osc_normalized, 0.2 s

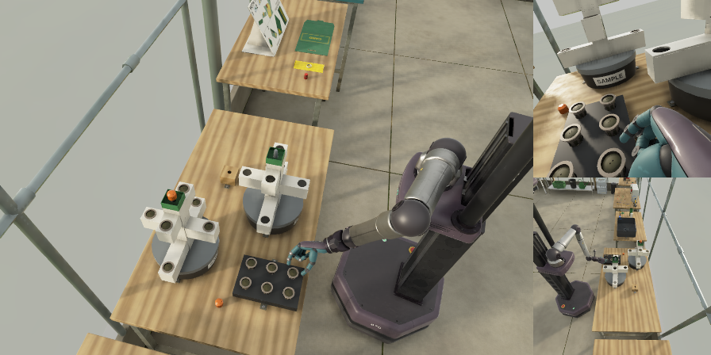R 399 388 75, 19 73 -65, 97 -26 0, 32, tips 15 14 124, 15 79 126, 6 43 74, -10 40 66, -21 39 59. Base. Camera 270 1004 1359, 24 -58 -78, -91 -41 2

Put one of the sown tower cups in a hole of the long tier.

[0.011, 0.035, -0.062, 0.000, 0.000, 0.000, 0.39, 0.000, 0.010, 0.000, 0.000, -0.029, 0.000, 0.000, 0.000, 0.000, 0.000, 0.000, 0.000, 0.000, 0.000, 0.000, 0.000, 0.000, 0.000]
